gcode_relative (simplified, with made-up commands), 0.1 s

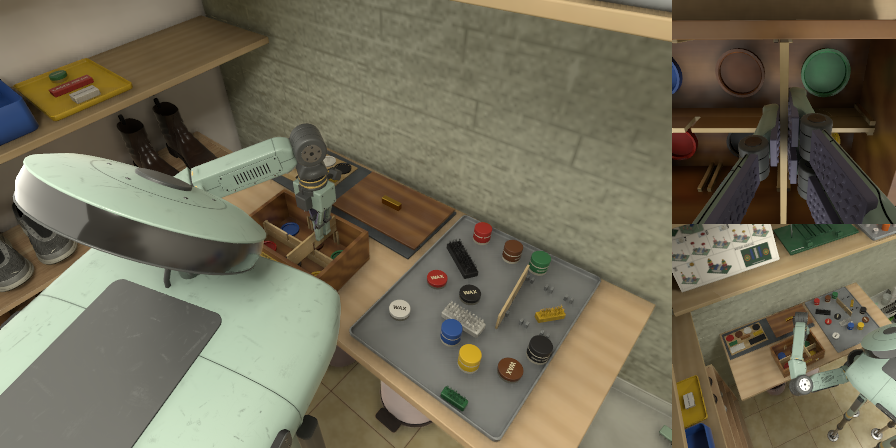R 586 70 102, -1 0 -100, -28 -96 0, 4. Base. Camera -90 -351 864, 64 35 -69, 41 -91 -8

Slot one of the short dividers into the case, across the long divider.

G91 G1 X-0.2 Y-0.1 Z-1.3 A0.1 B-0.2 C0.2 S0.0
